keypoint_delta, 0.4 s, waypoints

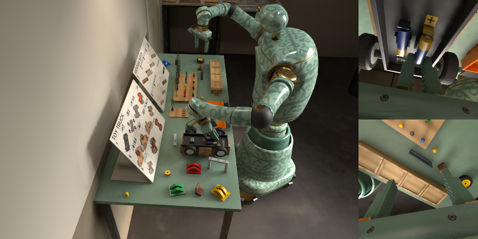R 137 795 1567, -1 100 1, -67 -1 74, 71. L 178 945 936, 50 86 -3, 6 0 100, 13. Base. Camera 1017, 0 66 75, 100 0 0

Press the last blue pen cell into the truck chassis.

R500500500 L500508500499499488500499513 B500500500
